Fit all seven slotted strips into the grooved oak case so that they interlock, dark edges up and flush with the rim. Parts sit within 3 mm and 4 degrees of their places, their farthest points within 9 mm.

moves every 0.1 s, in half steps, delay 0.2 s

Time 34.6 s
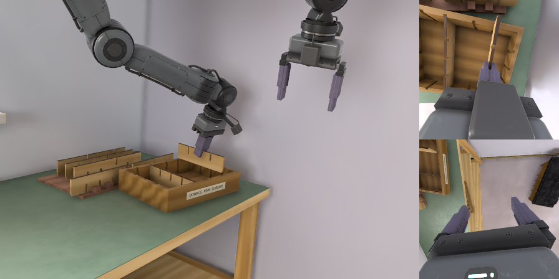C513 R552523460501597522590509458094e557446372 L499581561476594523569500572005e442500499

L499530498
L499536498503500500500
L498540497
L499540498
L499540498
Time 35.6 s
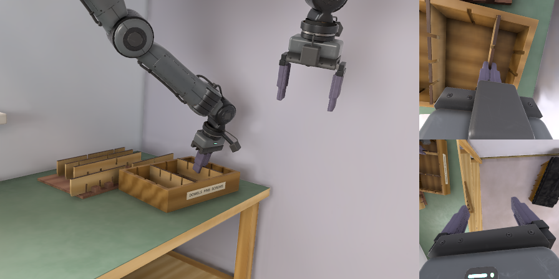C513 R552523460501597522590509458094e557446372 L499594561475594524569500573005e453494499

hold
L496512495
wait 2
L498508497499500498519
L499506498
L502502499
L502500499
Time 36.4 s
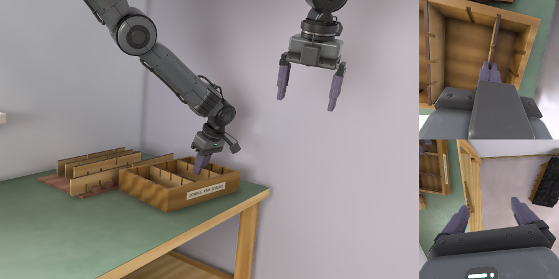C513 R552523460501597522590509458094e557446372 L499595561475594524569500573005e455492500

L501498502500500500500
hold
hold
hold
hold
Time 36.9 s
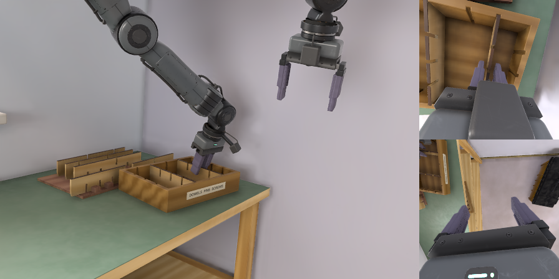C513 R552522460501597522590509458094e557446372 L500594561475594524569500573024e456492500

hold
L505486496
L508470491
L510454487e452532494
L512446486500498500500
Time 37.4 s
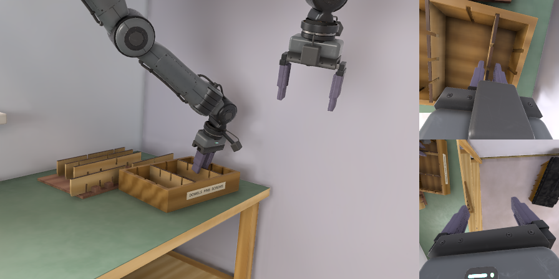C513 R552522460501597522590509458094e557446372 L500592560476594524569500573024e454493499

L500456493499494498500
L483476498498488497500
L456492506495476494500
L433498511493464490500
L407502516492452489500
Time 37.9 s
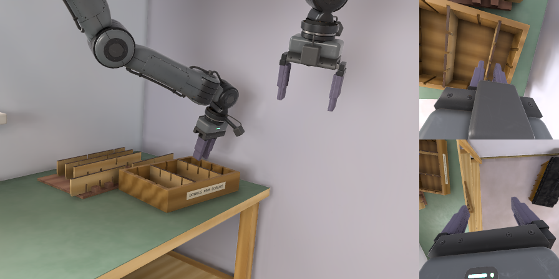C513 R552523460501597522590509458094e557446372 L499582558476595521563499577024e443500498

L392504520492442486500
L383504521494438482500
L380502524495436481500
L378502525498434481500
L379500529503434480500
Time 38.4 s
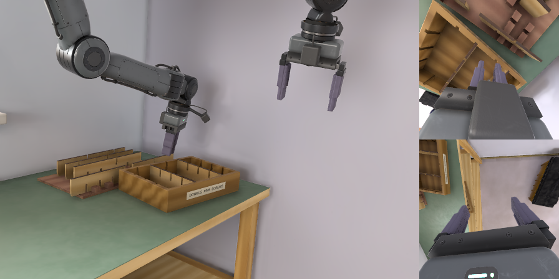C513 R552522460501597522590509458094e557446372 L475582563483598505523499597024e429508492

L379502529504434479500
L377502531505434481500
L380500531508434484500
L385500530511436484500e502502493
L396500529510444487500
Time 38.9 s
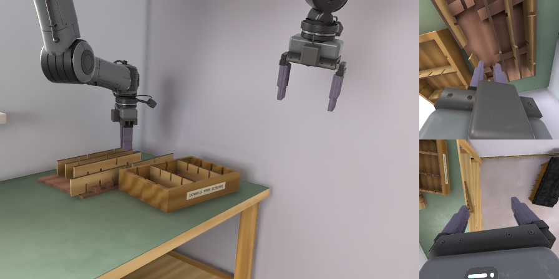C513 R552523460501597522590509458094e557446372 L437582571504600502454500589024e423512483

L413500524510454490500
L440502520508466494500
L461506512506478498500
L480510507504488499500
L492512503
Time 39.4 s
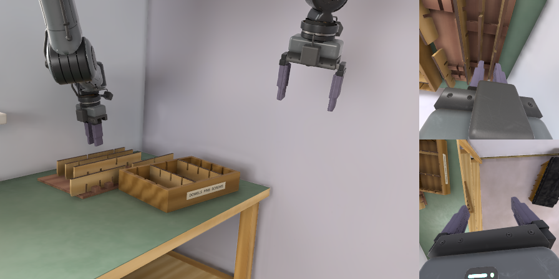C513 R552523460501597522590509458094e557446372 L413583578511598514420501560024e425511484

L498510501
L500506500
hold
hold
L501500502
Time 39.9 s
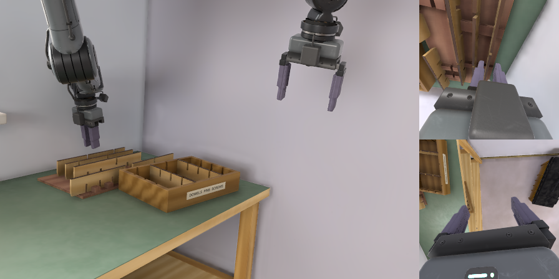C513 R552523460501597522590509458094e557446372 L411585578511598515418500557024e426511484

hold
L500502500
L500506500
L501512502
L504522505
L505534506
L505538506
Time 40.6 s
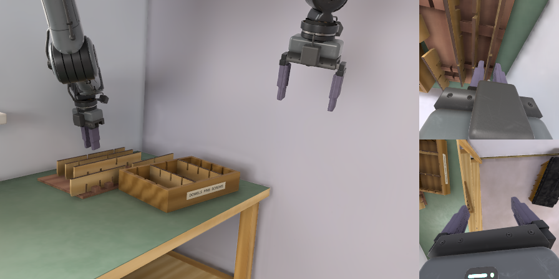C513 R552523460501597522590509458094e557446372 L411587578510598515418500557024e426511485

L502536506
L502526503
L501516502
hold
L500502500
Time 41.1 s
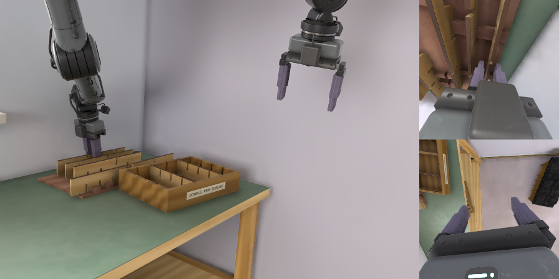C513 R552523460501597522590509458094e557446372 L412596580511598515418500557024e426509490

hold
hold
L500500500500500500476
hold
hold
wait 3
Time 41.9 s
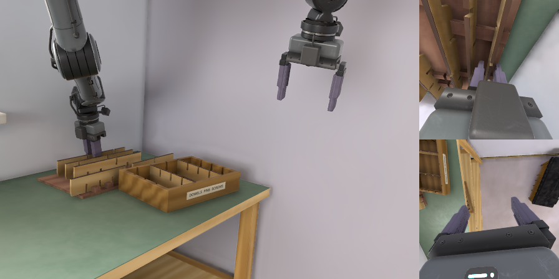C513 R552523460501597522590509458094e557446372 L413597580511598515418500557024e426509490

hold
hold
L500488500
L500474500
L500456500
L500440500
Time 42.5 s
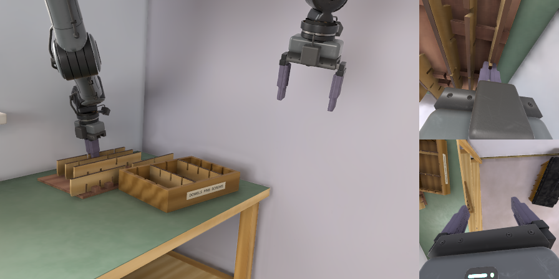C513 R552523460501597522590509458094e557446372 L412596580510598515418500557004e426509490

L503434500
L502438499
L503458498500506500500
L509480496500512500500
L520494490498520501500
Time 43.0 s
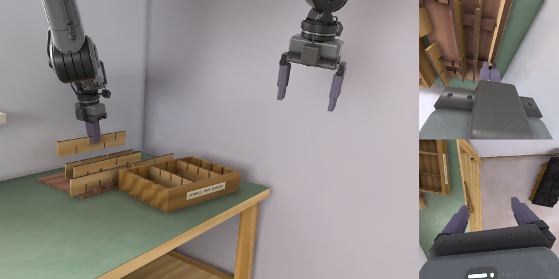C513 R552523460501597522590509458094e557446372 L413582580510598516418500557004e426511485

L530498487500532500500
L544500479499546498500
L557500472499560498500
L569500465500574500500
L575500460500584500500
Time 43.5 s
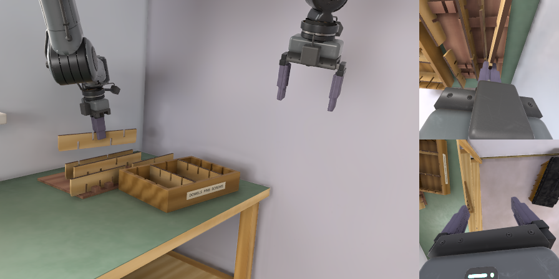C513 R552523460501597522590509458094e557446372 L420577576514598512436500577004e426512482

L581500458499590498500
L584500456499594498500
L584500456500594500500
L583500454499594498500
L583500457499594498500
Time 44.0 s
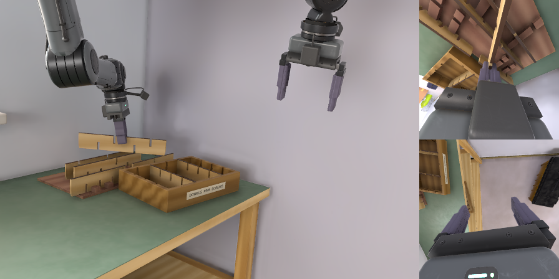C513 R552523460501597522590509458094e557446372 L441577565518598498512500599004e428513477

L584500459499594498500
L583500457499594498500
L581498458500594500500
L580498459500594500500e517490525
L578500461499592498500
